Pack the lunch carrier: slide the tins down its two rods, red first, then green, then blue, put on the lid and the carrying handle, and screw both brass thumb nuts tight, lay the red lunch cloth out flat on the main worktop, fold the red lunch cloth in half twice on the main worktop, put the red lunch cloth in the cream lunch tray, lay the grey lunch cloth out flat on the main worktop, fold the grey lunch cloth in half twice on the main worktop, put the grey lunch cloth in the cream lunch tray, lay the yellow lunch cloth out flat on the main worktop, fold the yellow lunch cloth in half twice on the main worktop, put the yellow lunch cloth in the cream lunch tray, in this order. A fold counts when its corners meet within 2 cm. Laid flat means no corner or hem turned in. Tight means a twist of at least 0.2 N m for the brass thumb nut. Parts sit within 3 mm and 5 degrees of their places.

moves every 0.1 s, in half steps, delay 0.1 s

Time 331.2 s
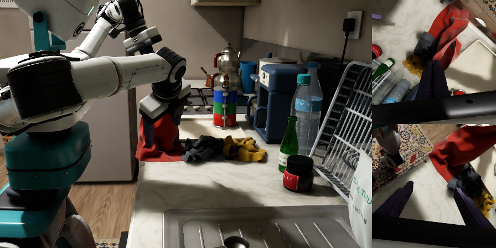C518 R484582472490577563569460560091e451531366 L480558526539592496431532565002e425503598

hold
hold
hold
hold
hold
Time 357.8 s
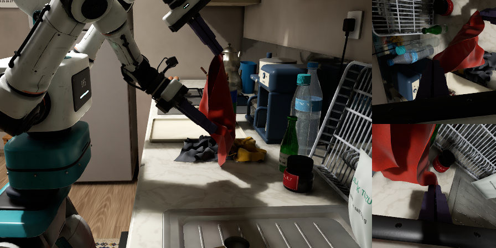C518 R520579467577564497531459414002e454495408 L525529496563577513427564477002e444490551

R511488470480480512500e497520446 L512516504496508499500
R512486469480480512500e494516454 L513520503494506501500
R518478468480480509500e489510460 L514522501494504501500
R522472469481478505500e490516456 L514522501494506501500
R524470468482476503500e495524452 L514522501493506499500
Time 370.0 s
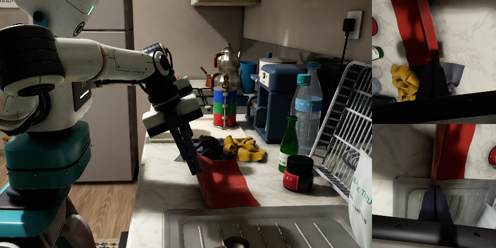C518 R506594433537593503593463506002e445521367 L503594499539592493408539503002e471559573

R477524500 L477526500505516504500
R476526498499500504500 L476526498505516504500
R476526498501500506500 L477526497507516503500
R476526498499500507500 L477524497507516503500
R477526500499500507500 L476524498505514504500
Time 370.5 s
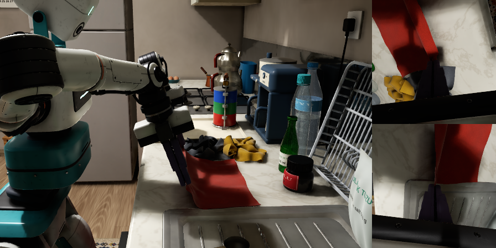C518 R500601433533595502594467506002e445524365 L496602498535594493409535520002e471562574

R477526500499500507500 L476526498503512503500
R477526500501500506500e502518494 L478528498503512503500
R478526498501500506500e503526490 L478526498502512504500
R477526497499500504500e503522493 L477526500500510503500
R476526498499500504500 L476526498500510503500
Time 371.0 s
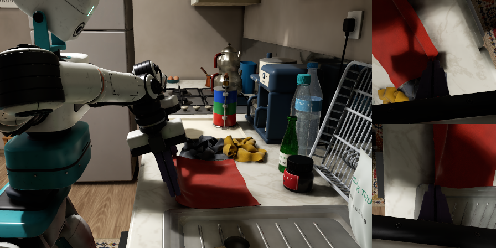C518 R494609432527596502596473506002e446528364 L490609498531595491411532531002e470566575

R476524498499500507500 L476524498500510503500
R476522498 L474522497500508503500
R473520499499500504500 L473520499502504501500
R476516498 L477514500
R483510499500500503500 L483510499
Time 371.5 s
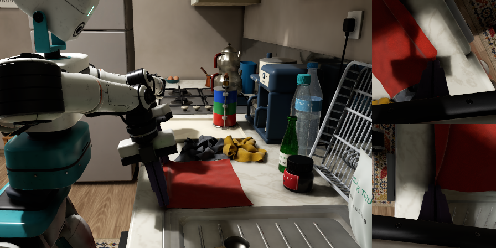C518 R487615432524597501597476506002e446531363 L483615497529595490412531537002e469570577

R490506500
R497502500
L500500500
hold
R500500500500500500533 L500500500500500500533
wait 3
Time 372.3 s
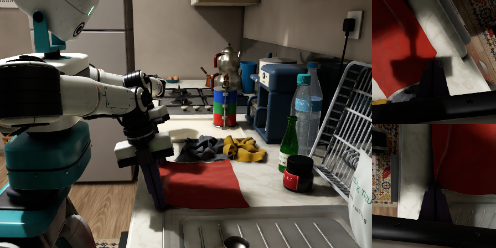C518 R485616432523597501597477506002e446532362 L481616497529595490412531537002e469571576

hold
hold
hold
hold
R500498500
R497492500 L496492499
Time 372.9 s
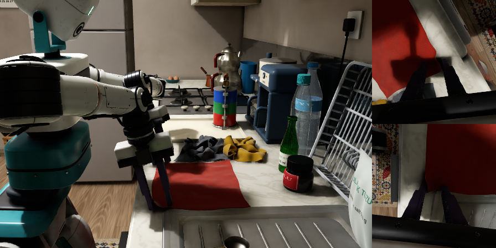C518 R485616432523597501597477506035e446532362 L481616497529595490412531537035e469571576

R494482501500500500504 L493482499500502500504
R493464499500500503500 L492464501503504503500
R496452499500500503505 L493452502503506505505e511450493
R498454499499500502500 L496454502505514504500e507434503
R500462500499500502500 L499462504507522501500e502438510
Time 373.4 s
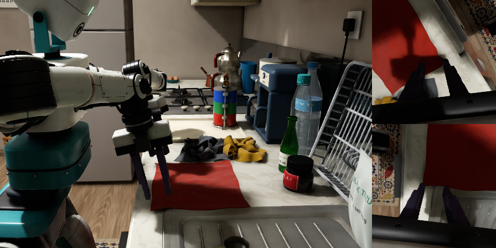C518 R484607432522598502597478506040e444530361 L480607497527596491413528541040e470565575

R502468501 L502468504509528502500e501452506
R503472500e497492503 L503472503509532502500e499458504
R503474500e495488503 L503474503508532499500e496456505
R503474503 L503474503508532499500e497466500
R503474503 L503474503510532500500e500480500
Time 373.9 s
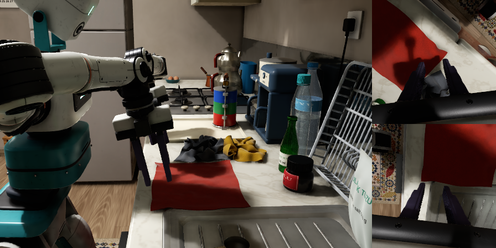C518 R485599432521598501598479506040e442526362 L480599498524597492428524566040e470551577

R504478501 L505476504510534500500e500484497
R506480502 L506478502508534499500e498484499
R503480503 L506482502508532499500e496474502
R504482501 L506482502508532499500e494466501
R506484502 L506482502508532499500e496474499
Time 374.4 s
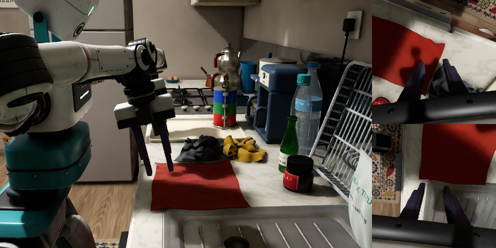C518 R486593433521598501598479506040e442524363 L482593499522597493453517587040e470545577

R505486504 L503486503510532500500e500486497
R503488503 L505488504511532499500
R504490501 L504490501510534498500
R504492501 L503492500508534499500
R502494501 L503494500508532499500
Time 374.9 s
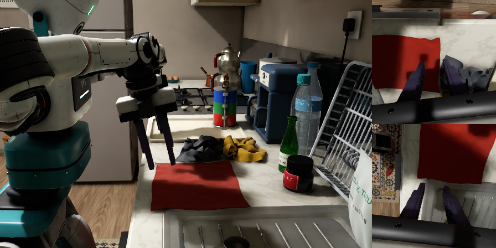C518 R487589433521598501598479506040e442522364 L483589499521598495483509598040e469540576

R502496501 L503494500508532499500
R502496501 L503496500508534499500e497484497
R502496501 L503498500508534499500e493474502
R502496501 L502496501508532499500
R502496501 L500496500507532501500
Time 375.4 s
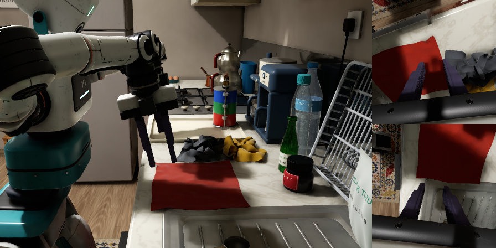C518 R487588434521598501598479506040e442521364 L483588499520598496515501599040e469537576

L501498498507532501500
R502498501 L501498498508532499500
R502496501 L503496500508534499500
L502496501508534499500
R502498501 L502498501508532499500
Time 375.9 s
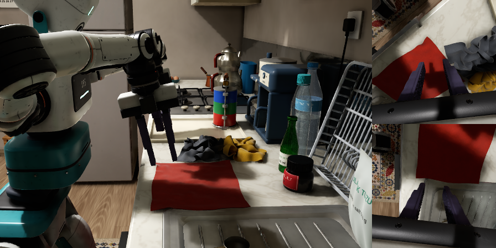C518 R488587434521598501598479506040e442521365 L484587499519598498545493589040e469537574

R502498501 L501498498508532499500
L501498498508534499500e500492497
R500498503 L501498498508534499500e496480499
L500498500507532498500e492476504
R500498500 L500500500507532501500
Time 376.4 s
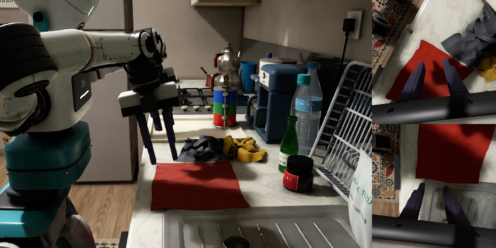C518 R488587434521598501598479506040e443520365 L484587499520598499571486569040e469535573

R500498500 L501498498507534501500
R502498501 L501498498508534499500
L501498498508532499500
L501500498508532499500
R502500501 L501500498507532498500e500496497
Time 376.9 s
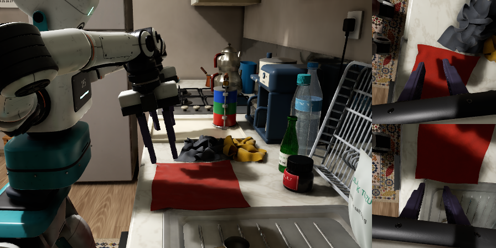C518 R488586434521598501598479506040e443520365 L484586499520598500589482543040e469534572

L500500500506534499500
L500498500507534501500
L500500497508532499500
L500500497507526498500
R500498500 L498500499506518499500
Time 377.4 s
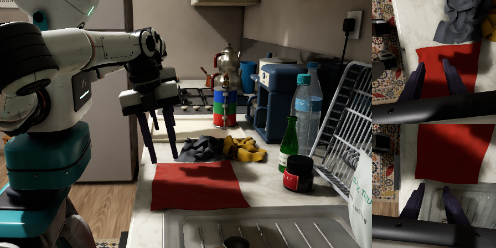C518 R488586435521598501598479506040e443520365 L484586498521598501597479512040e470534572

hold
L500500500500502500500
hold
hold
R494510501500500503500 L496510499500500503500
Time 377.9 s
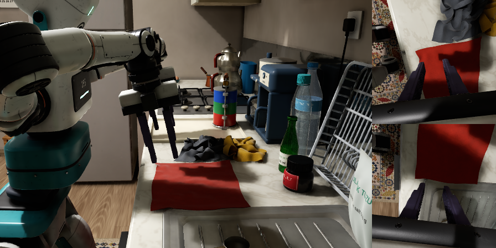C518 R488586435521598501598479506040e443520365 L484586498521598501598479506040e470534571

R488522498501500506497 L491522498501500506497
R484534497499500507500 L488534496499500507500
R480542499500500510500 L487542494498500509500
R480546499500500510500 L485546496498500512500
R483548499500500510497e510508503 L487546497498500512500
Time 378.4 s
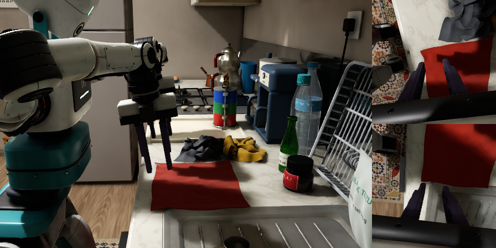C518 R484594434515599501599485506037e444522365 L481594498515599501599485506037e471538571

R486548499500500510500 L491546498500500510497
R490548500500500510500 L493548499500500510495
R493548499500500510500 L494548498500500510500
R496548499500500510500 L497548500499500507500
R499548502 L500548500499500504500e500520503
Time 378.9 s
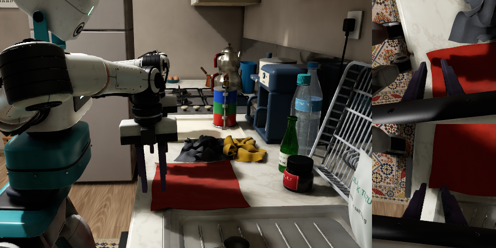C518 R481607434505600500600495506034e448526366 L479607497505600500600495506032e472547571

R500546500500500500497 L500546500
R500538500500500500497 L500538500
R500526500 L497528500
R500514500 L500514500
R498504499500500500497
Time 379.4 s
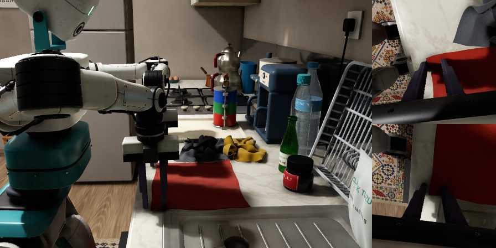C518 R481617434503600500600497506031e452530367 L479618497503600500600497506032e472552572

hold
L500500500
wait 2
R500502500 L500502500
L500504500
R500504500 L500506500
L500508500
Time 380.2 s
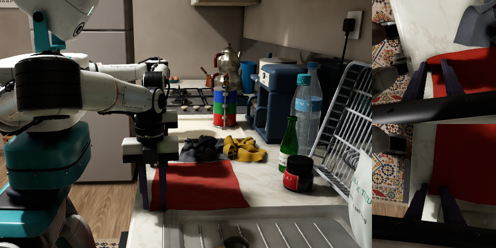C518 R481618434503600500600497506031e452530367 L479618497504600500600496506032e472553572

L500510500
hold
R500504500500500500497 L500510500502500501496
R500506500
L500508500500500500492
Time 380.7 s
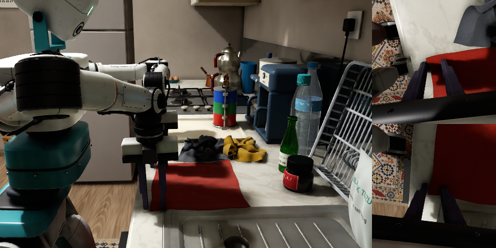C518 R481618434504600500600496506031e452530367 L479618497503600501600497506032e472553572

R500504500502500501493
hold
hold
R500504500500500503496 L500506500499500502495
hold
